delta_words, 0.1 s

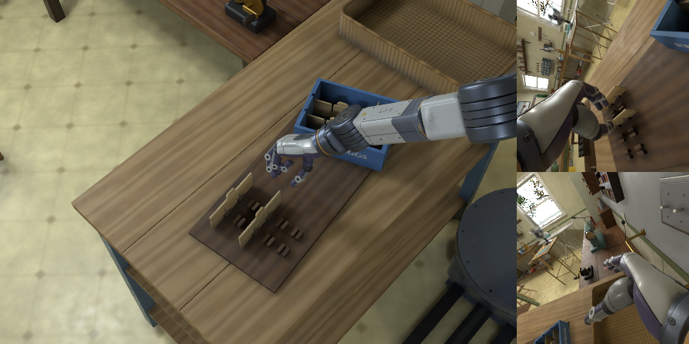R 463 901 1295, -83 46 -31, -33 4 94, 96, tips 15 -12 123, 21 106 124, 4 106 125, -13 107 122, -28 104 102. L 7 1149 752, -31 89 -33, 81 6 -59, 30, tips 15 -24 124, 23 -69 125, 6 -70 125, -10 -40 66, -21 -39 59. Base. Camera 1281, -4 83 55, 100 5 0

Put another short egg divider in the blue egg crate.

R right 0 L left 34 down 1 near 30 cw 2 close 1t500501500i500500500m500500500r500500500l500500500 B500500500
